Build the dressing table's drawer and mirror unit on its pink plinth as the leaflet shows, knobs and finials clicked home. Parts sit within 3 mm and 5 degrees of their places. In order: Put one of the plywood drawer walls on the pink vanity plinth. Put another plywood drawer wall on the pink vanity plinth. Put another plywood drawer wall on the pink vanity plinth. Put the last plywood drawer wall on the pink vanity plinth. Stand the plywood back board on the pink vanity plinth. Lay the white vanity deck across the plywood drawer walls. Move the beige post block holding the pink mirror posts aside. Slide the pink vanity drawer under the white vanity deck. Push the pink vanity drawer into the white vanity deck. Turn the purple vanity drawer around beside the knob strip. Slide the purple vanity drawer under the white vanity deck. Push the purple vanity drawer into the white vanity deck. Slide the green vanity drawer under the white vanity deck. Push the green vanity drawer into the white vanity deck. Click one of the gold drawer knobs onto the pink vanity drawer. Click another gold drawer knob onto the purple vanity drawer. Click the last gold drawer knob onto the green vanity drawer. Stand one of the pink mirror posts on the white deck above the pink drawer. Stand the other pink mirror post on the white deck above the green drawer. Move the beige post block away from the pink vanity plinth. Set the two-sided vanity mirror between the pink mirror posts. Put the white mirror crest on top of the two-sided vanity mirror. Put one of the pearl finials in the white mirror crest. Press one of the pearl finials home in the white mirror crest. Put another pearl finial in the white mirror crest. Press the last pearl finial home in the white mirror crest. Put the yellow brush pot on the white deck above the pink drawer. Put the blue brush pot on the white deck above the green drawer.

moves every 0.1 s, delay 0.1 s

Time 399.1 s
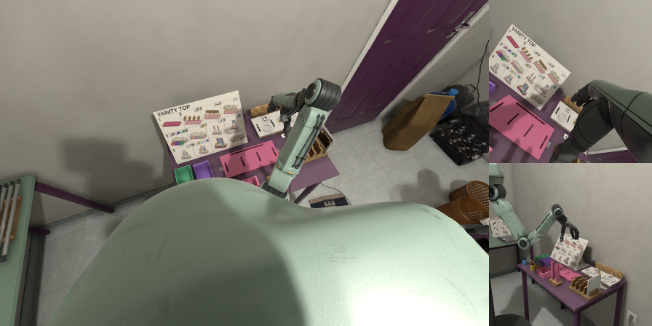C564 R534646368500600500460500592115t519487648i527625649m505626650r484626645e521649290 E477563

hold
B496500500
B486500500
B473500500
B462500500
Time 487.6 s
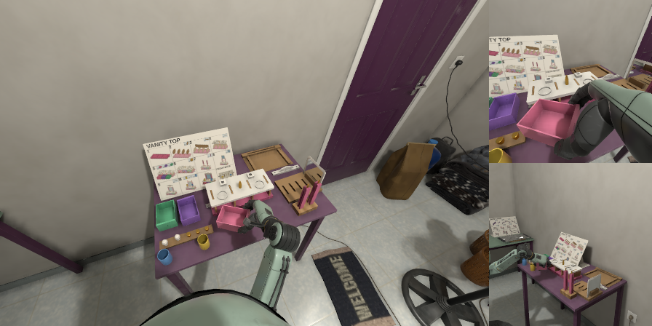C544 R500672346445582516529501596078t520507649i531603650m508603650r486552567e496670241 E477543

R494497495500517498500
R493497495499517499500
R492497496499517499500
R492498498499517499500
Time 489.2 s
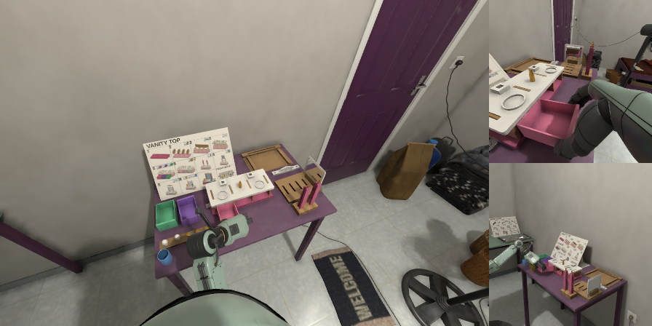C544 R487683347482587547594500535078t520507649i531603650m508603650r486552567e498670233 E477543

hold
hold
R501500500
R502500501501500500500
R501499503
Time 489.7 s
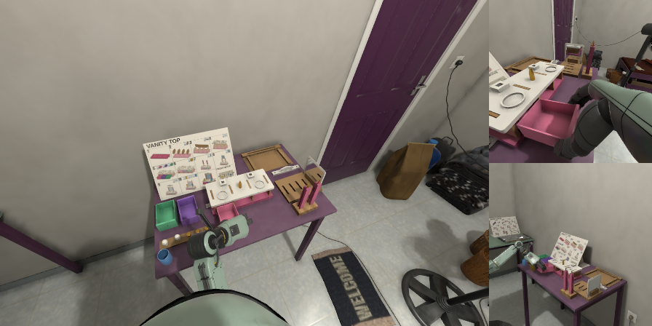C544 R487683347482587547594500535078t520507649i531603650m508603650r486552567e499670232 E477543

R499499505
R498500506
R497501507502500500500
R497504508504500501500
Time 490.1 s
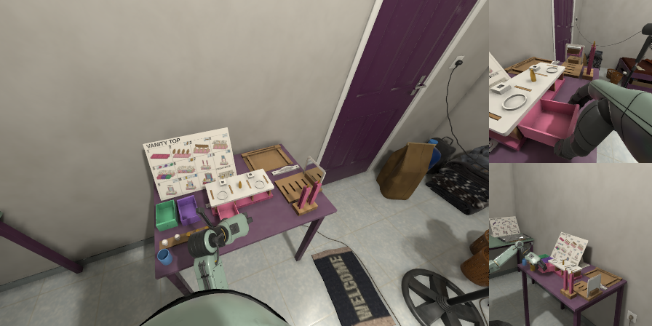C544 R487683349482586548594500535078t520507649i531603650m508603650r486552567e498670233 E477543

R496507510505500502500
R495507514505500502500
R493505517505500502500
R492504520504501502500
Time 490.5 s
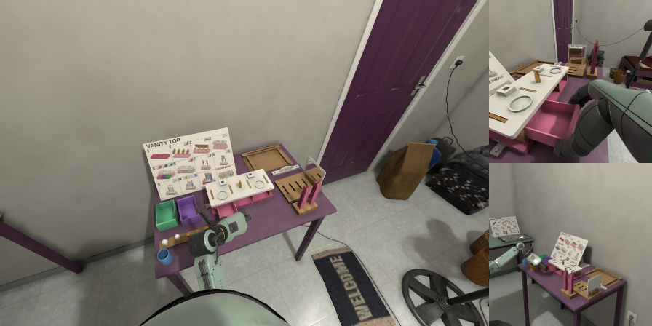C544 R485685354480582553594500535078t520507649i531603650m508603650r486552567e498670234 E477543

R492504521503500501500
R493503520503500501500
R494503517503500501500
R496501510
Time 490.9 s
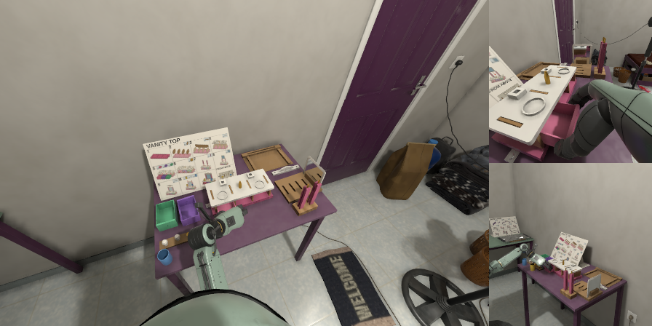C544 R482687363479579557594500535078t520507649i531603650m508603650r486552567e495670240 E477543

hold
hold
hold
R500500500t501516500i500493500m499492499
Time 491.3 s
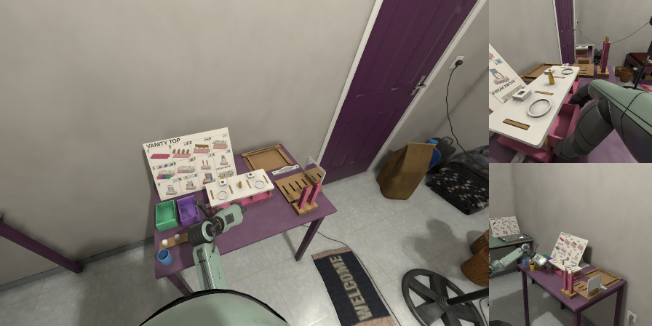C544 R481687366479578558594500535078t520507649i531603650m508603650r486552567e495670242 E477543

Rt500505500i500498500m500497500
Rt500499500i500501500m500501500
hold
Ri500501500m500501500
Rt500499500i500501500m500501500
Rt500498500i500503500m500503500
Rt500494500i500507500m500507500r500498504
Rt500495500r500497507
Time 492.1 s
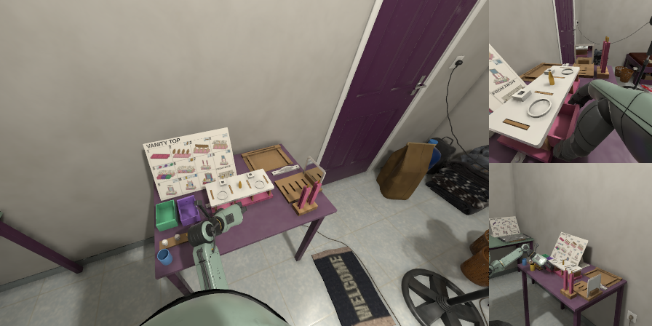C544 R481687366479578558594500535085t520503649i531607650m508607650r486552567e495670242 E477543

Rt500498500r500497508
R501500498t500501500r500499507
R504499489r500500505
R507498479r500500503
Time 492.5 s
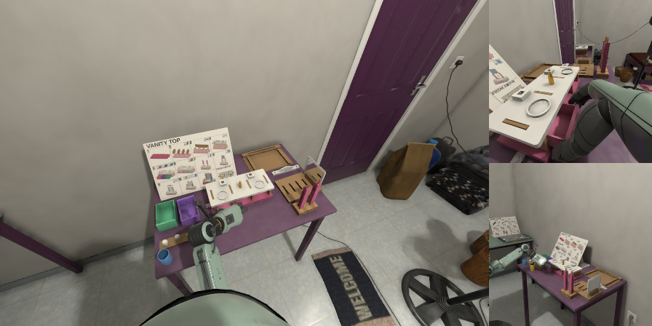C544 R481687365479578558594500535094t519499649i531612650m508612650r486549577e495670241 E477543

R503499475r500500502
R495501476
R484504482
R475505489
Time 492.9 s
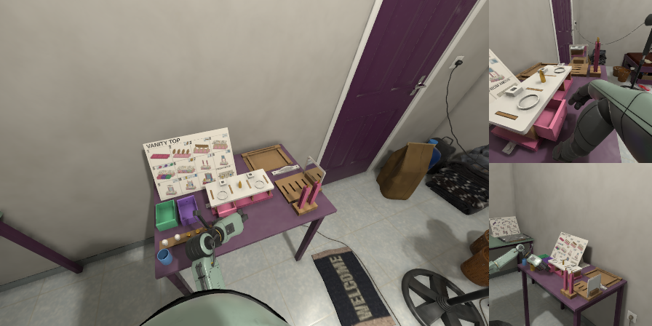C544 R481687355479578559594499535093t519500649i531612650m508612650r486549579e499670233 E477543

R474505496499500500500
R477504502
R484503511
R490501518
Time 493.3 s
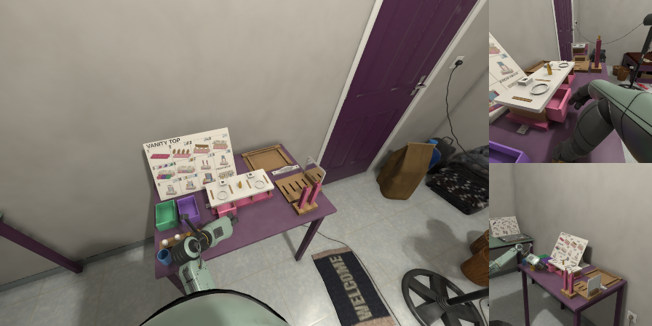C544 R470689354479578558594499535093t519500649i531612650m508612650r486549579e498670235 E477543

R493500520
R494499517
R495499513
R496500509
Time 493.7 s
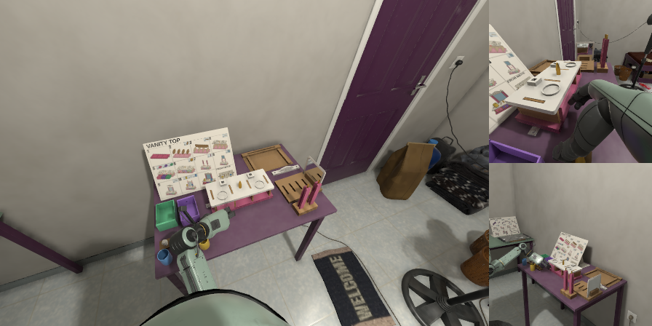C544 R467689361479579558594500535093t519500649i531612650m508612650r486549579e494670242 E477543

R498500505
hold
hold
hold
R503493491
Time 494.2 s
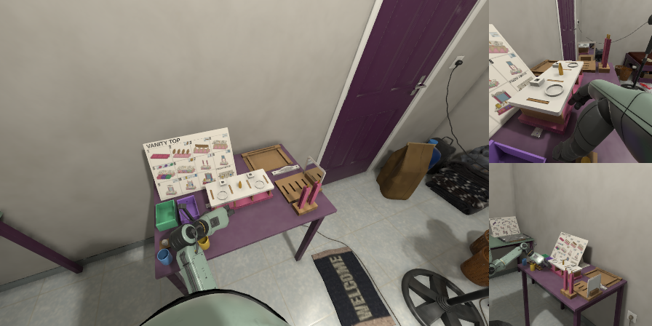C544 R466689363479579558594500535093t519500649i530612650m508612650r486549579e493670245 E477543

R506484483
R505469486500498500500
R500459494499496500500t500501500i500498500m500498500
R495467499498490499500t500505500i500495500m500495500
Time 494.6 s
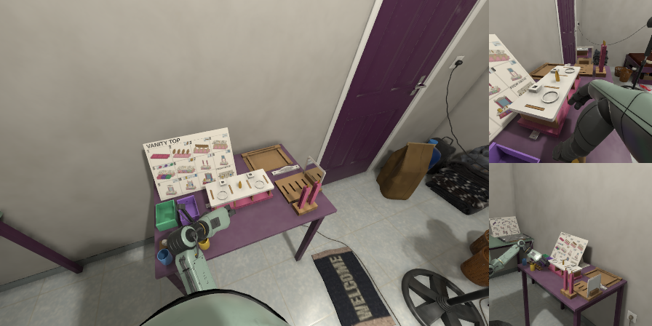C544 R468679358477578558593500537093t519500649i531612650m508612650r486549579e494670242 E477543

R492482500498484498500t500508500i500492500m500492500
R491492499499482498500t500510500i500490500m500490500
R491497498499482498500t500511500i500490500m500489500
R491500498498482498500t500511500i500489500m500489500
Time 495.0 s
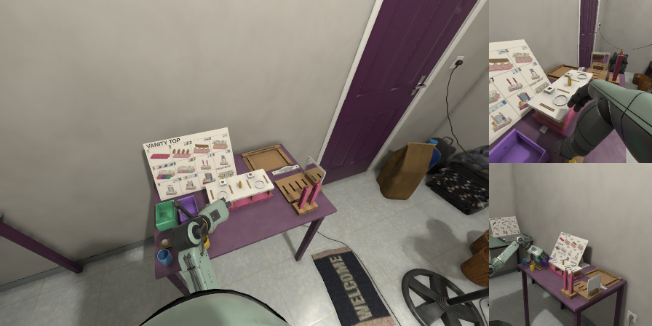C544 R464672357467581549582499557074t520509649i531602650m508602650r486549579e494670243 E477543

R491501499498482499500t500510500i500489500m500489500
R491501499498482499500t500510500i500489500m500490500
R491500500499482498500t500509500i500490500m500490500
R492499501500482498500t500509500i500490500m500489500
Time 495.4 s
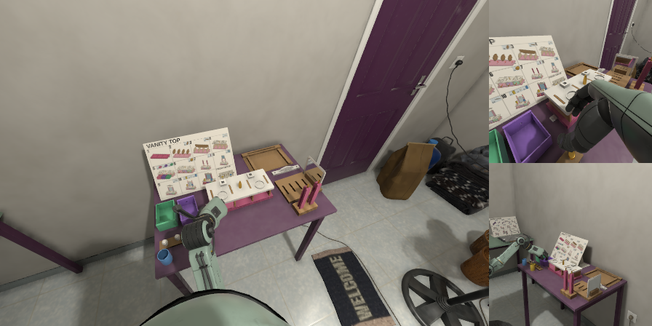C544 R459672356458583535563499578046t520522649i531587650m508588650r486549579e495670241 E477543

R492500501500481498500t500510500i500489500m500489500
R493500502500482498500t500510500i500495500m500495500
R494500504500482498500t500510500i500495500m500495500
R494501505500482498500t500504500i500496500m500496500
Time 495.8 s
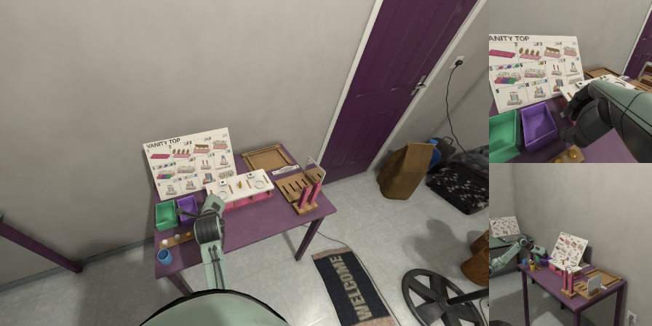C544 R456672356452585522538497592024t520534649i531577650m508577650r486549579e495670242 E477543

R495501505501482498500t500500499i500499500m500499500
R495500506501482498500t500505499i500496499m500497499r500500499
R496500506502482498500t500501500i500499500m500499500r500499500
R496500507502482498500t500501500i500499500m500498500
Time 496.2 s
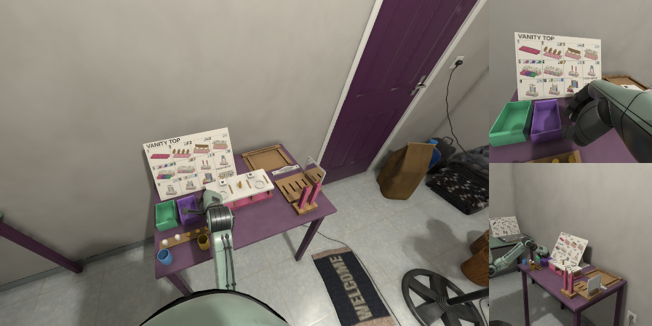C544 R453673358451587510511495599015t520539648i531573650m508573650r486549579e494670248 E477543

R496501508502482498500m500501500r500500501
R496500508502482498500
R497500508502482498500
R496500508503482498500
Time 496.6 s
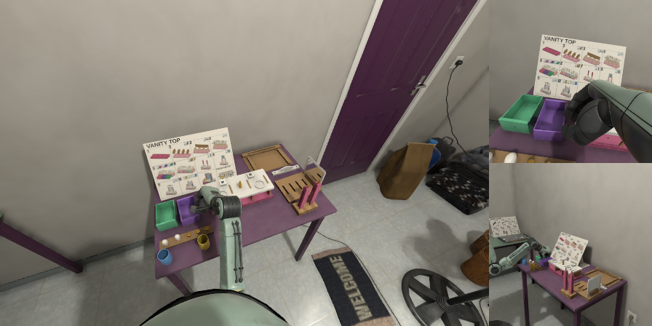C544 R451673361453588499482492598015t520539648i531573650m508574650r486548580e494669257 E477543

R496500508503483498500
R496501507502483497500
R496501507502482497500
R496500508502482498500
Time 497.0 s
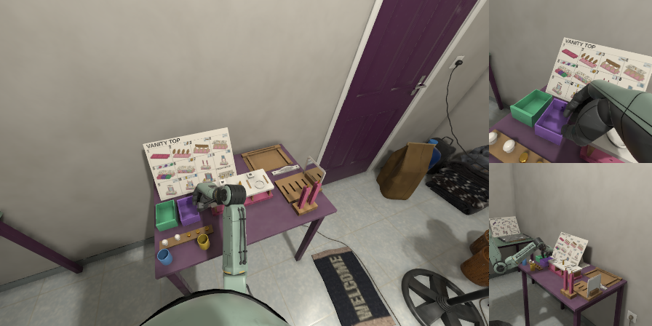C544 R450673364458590490456489589015t520539648i531573650m508574650r486548580e494667267 E477543

R496500508502482498500
R495500508502482498500
R495500507502482498500
R495500507503482498500
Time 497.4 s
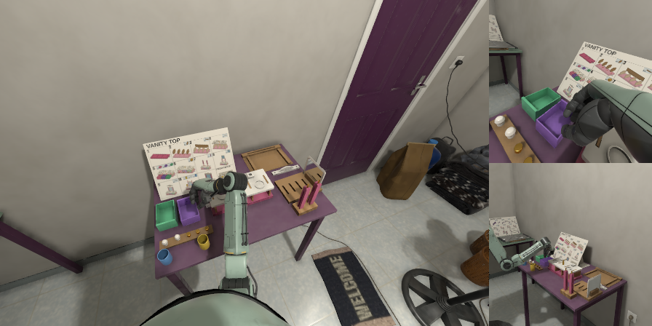C544 R448674367465592482432488573015t520539648i531573650m508574650r486548580e494662279 E477543

R495500507503482498500
R496500507502483497500
R496500507502483497500
R495500507502482498500
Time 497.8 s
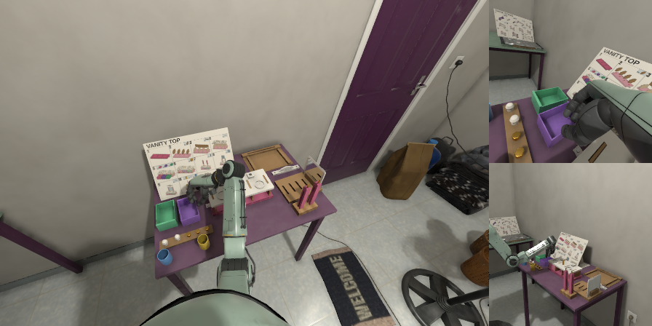C544 R446674370474594477414489551015t520539648i531573650m508574650r486548580e493657291 E477543

R495500507502482498500
R495500507503482497500
R495500507503482497500
R495500507502483498500
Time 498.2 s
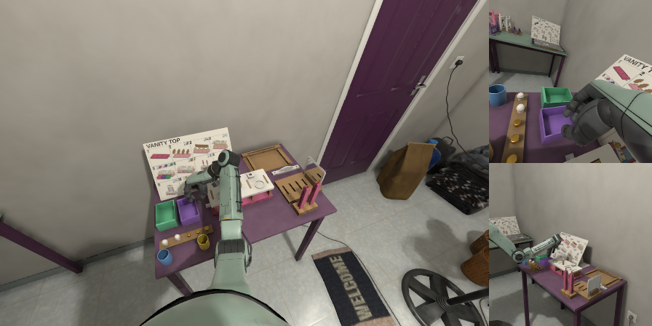C544 R444674373485596475403491524015t520539648i531573650m508574650r486548580e491649302 E477543

R495500507502483498500
R495500506503482497500
R495500506503482497500
R495500506503482498500
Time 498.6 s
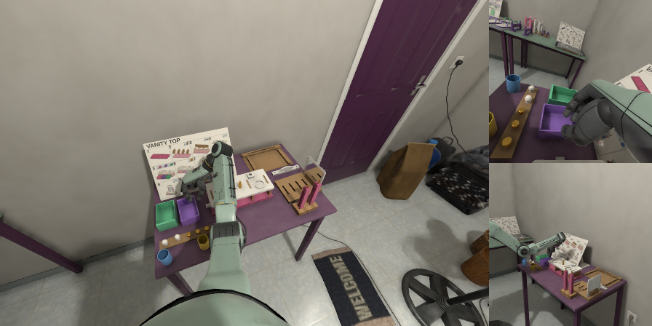C544 R443675376495597475400494496015t520539648i531573650m508574650r486548580e487640311 E477543

R495500506503482498500
R495504507502483497500
R495508506502484497500
R497515504502488498500
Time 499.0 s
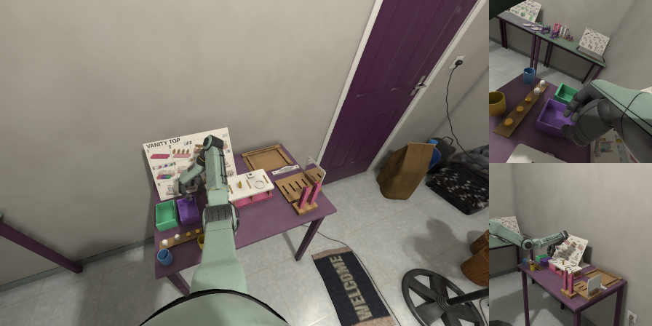C544 R441676379505598478405498469015t520539648i531573650m508574650r486548580e482630320 E477543

R498519502502493499500
R499513500501497500500
R500504500
hold
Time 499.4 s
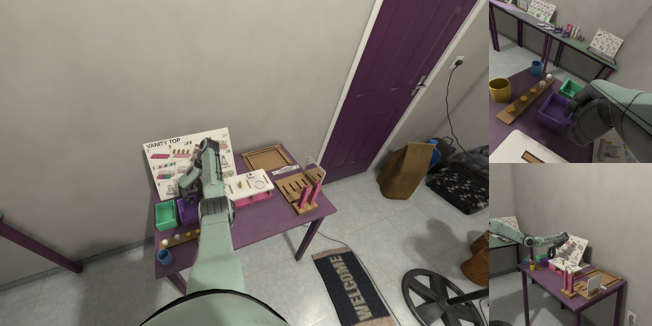C544 R440682379508598481408500460015t520539648i531573650m508574650r486548580e479625323 E477543

hold
R500508501
R500516502
R499519501
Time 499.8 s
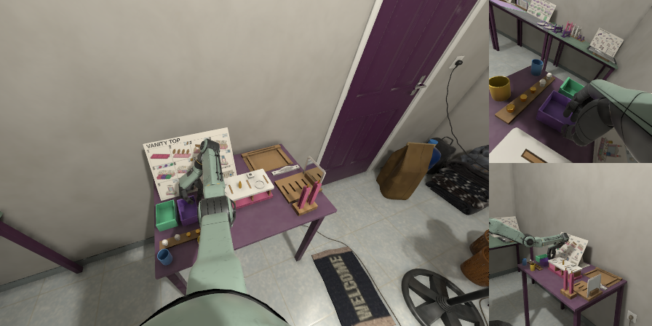C544 R440685380508598481408500460015t520539648i531573650m508574650r486548580e479624324 E477543

R500518501i500498500m500499500
R500512500t500504500i500495500m500495500
R500504500
Ri500495500m500495500
